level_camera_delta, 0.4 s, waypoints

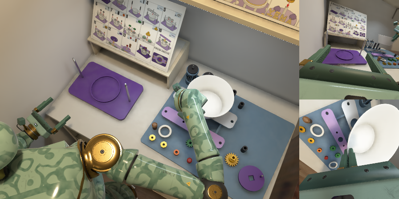R 139 997 432, 23 95 23, 65 -32 69, 3. L -428 1046 476, 70 -4 72, 72 1 -70, 110. Base. Camera 2025, -4 90 44, 100 4 0

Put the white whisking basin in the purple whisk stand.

R406475531501500500497 L500500500 B500500500
